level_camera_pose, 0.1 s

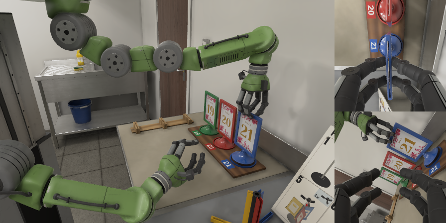R 80 383 572, 64 -13 75, 41 89 -21, 31, tips 19 -24 146, 18 24 147, -18 24 146, -18 -24 146. L 302 318 707, -2 100 0, 95 1 30, 2, tips 18 6 146, 18 -12 146, -18 -10 146, -18 9 146. Base. Camera 541, -1 40 92, 100 2 0
R520596393564487575541589479031t500500500i500500500m500500500r500500500 L575579427498600500595501530002t500500500i500500500m500500500r500500500 B500500500

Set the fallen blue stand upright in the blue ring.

R520596393564487575542589479032r500499501 L576580427498600500595501530000t499475484i500537476m500533480r500471484
